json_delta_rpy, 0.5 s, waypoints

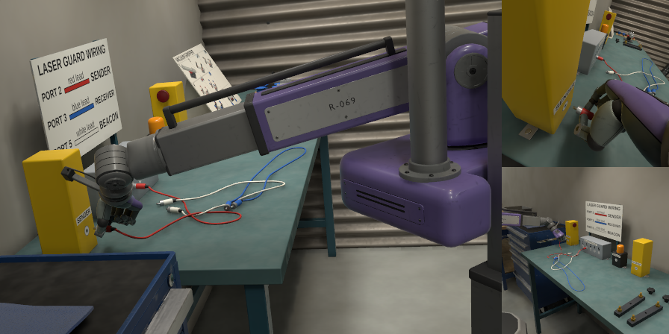R 544 505 42, 27 31 -91, 75 -66 0, 0, tips 20 36 104, 19 59 105, 7 32 70, -8 29 64, -17 31 57. Base. Camera -683 840 527, 83 -47 -29, -52 -85 -11

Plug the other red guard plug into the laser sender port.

{"arm": {"position": {"x": 0.0, "y": 0.0, "z": 0.1}, "thumb": {"thumb_x": 0.2, "thumb_y": 4.6, "thumb_z": -3.1}, "index": {"index_x": 1.1, "index_y": -6.3, "index_z": -3.3}, "middle": {"middle_x": 0.0, "middle_y": 0.0, "middle_z": -0.1}, "ring": {"ring_x": -0.8, "ring_y": 0.2, "ring_z": -1.7}, "little": {"little_x": 1.2, "little_y": 0.2, "little_z": 0.8}}, "base": {"forward": -0.1, "left": 0.1, "turn_left": 0.0}}
